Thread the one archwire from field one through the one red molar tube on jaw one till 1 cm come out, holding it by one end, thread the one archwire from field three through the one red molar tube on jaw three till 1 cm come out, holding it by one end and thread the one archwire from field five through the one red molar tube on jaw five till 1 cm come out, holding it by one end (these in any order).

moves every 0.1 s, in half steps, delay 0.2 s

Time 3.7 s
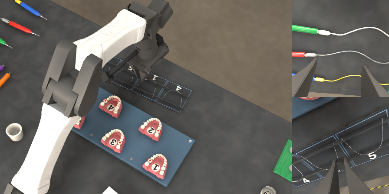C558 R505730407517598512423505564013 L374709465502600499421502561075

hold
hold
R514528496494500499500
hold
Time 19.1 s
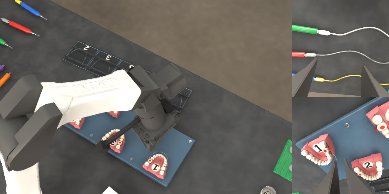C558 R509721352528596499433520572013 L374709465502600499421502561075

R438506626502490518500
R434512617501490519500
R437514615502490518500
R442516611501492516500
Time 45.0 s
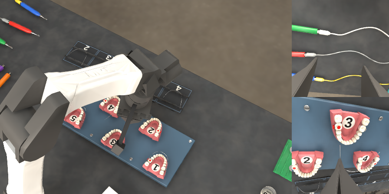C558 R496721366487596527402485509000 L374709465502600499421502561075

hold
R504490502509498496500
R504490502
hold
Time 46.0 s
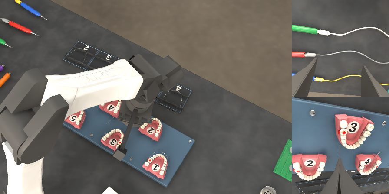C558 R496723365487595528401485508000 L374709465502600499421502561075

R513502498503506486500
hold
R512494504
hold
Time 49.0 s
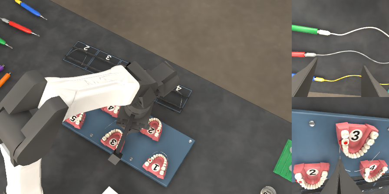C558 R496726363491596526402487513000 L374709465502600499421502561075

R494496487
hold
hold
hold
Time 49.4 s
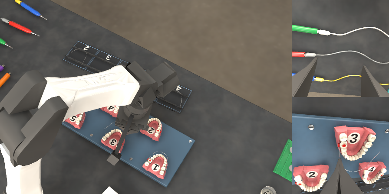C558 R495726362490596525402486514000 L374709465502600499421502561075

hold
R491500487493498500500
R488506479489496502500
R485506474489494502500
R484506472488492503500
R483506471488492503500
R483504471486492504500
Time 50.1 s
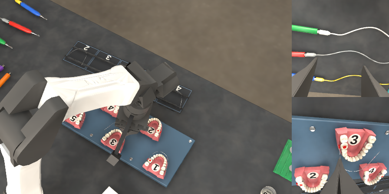C558 R495726361490597523402486514000 L374709465502600499421502561075

R484502472488492503500
R484502472488492503500
hold
hold
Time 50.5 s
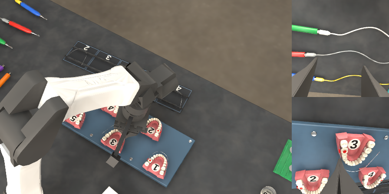C558 R494727360489597520402486512000 L374709465502600499421502561075

hold
hold
hold
R494500494497498499513
R498496501500500500500
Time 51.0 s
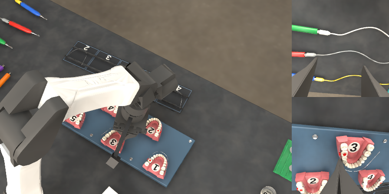C558 R494727358488598518402486511000 L374709465502600499421502561075

R498494504
R487494506503500505500
hold
R486494504
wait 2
R485484503505500504500
R485474503506500501500
R482464502507500500500
R481450501509502499500
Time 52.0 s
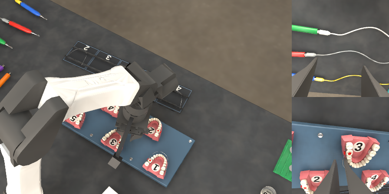C558 R495727358491598518401489511013 L374709465502600499421502561075

R482426498503510493500
R478406493494520492500
R473398492486530490500
R469400490482536491500
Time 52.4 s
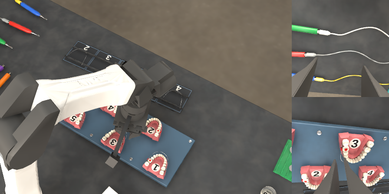C558 R494722358493598520401490512013 L374709465502600499421502561075

R461412481479542490500
R454426471477544494500
R456436467475544495500
R460442469478544496500
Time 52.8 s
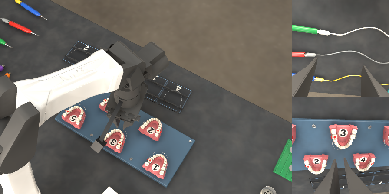C558 R491711359499599515403495525013 L374709465502600499421502561075

R466446475479540495500
R467450476483538492500
R469452480486532493500
R472456480487528492500
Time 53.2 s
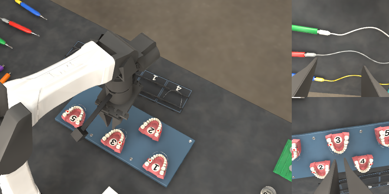C558 R486706356500600505409498541013 L374709465502600499421502561075

R477458484490524492500
R481464486493520493500
R485468488496516493500
R489472491496512493500
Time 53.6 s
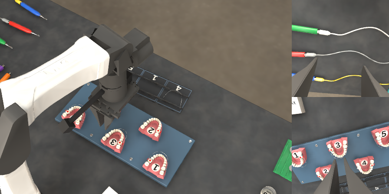C558 R482702354501600498414502552013 L374709465502600499421502561075

hold
R495476496500506493500
hold
R499478498
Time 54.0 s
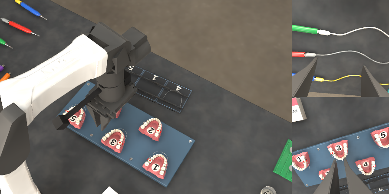C558 R481701352501600495417504556013 L374709465502600499421502561075

hold
hold
hold
hold
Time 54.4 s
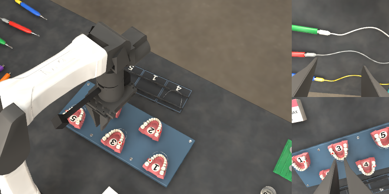C558 R480701352501600495418504556013 L374709465502600499421502561075

hold
hold
hold
hold
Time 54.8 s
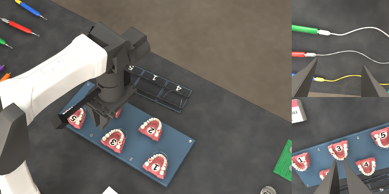C558 R480701352501600495418504556013 L374709465502600499421502561075

hold
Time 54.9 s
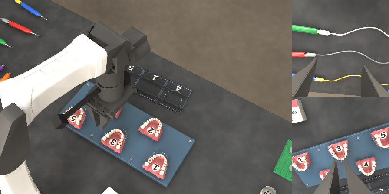C558 R480701352501600495418504556013 L374709465502600499421502561075

hold
hold
hold
hold
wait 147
done
